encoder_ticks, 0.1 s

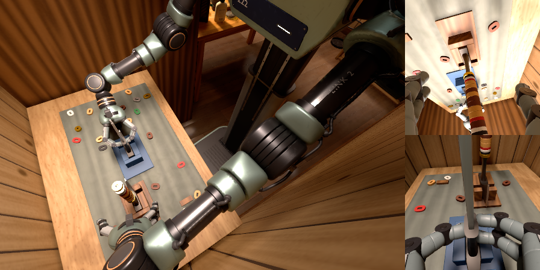R joints 21 9 53 70 -77 -12, 546 -126 887, 17 84 -51, 98 -19 2, 5, tips 0 -12 129, 12 11 130, -12 9 130. L joints 48 1 40 33 -91 154, 638 124 978, -3 -53 -85, 91 -37 20, 122, tips 0 70 147, 12 -69 148, -12 -69 148. Torso joints 858. Base. Camera 562 262 1547, -37 -33 -87, -77 63 9
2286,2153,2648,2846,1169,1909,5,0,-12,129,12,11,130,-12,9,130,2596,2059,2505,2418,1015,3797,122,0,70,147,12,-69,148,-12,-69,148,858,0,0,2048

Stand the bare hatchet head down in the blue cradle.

2289,2152,2639,2844,1170,1905,0,0,5,115,12,-1,124,-12,-5,122,2599,2059,2501,2418,1016,3797,126,0,77,145,12,-74,146,-12,-74,147,858,0,0,2048
